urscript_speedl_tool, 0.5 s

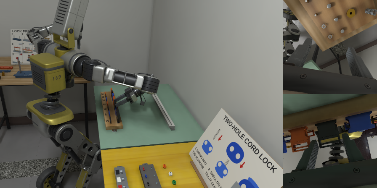R -98 722 1293, -85 49 -20, 22 0 -97, 49. L -466 567 1810, 0 100 0, 53 0 85, 70. Base. Camera 790, 3 45 89, 100 -7 0

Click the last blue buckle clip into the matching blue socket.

speedl(in_tool([-0.011, 0.000, -0.028, 0.00, 0.00, 0.00]), a=5) # right
rq_move(142) # right
speedl(in_tool([0.000, 0.000, 0.000, 0.00, 0.00, 0.00]), a=5) # left
rq_move(94) # left
set_base([0.000, 0.000, 0.000])
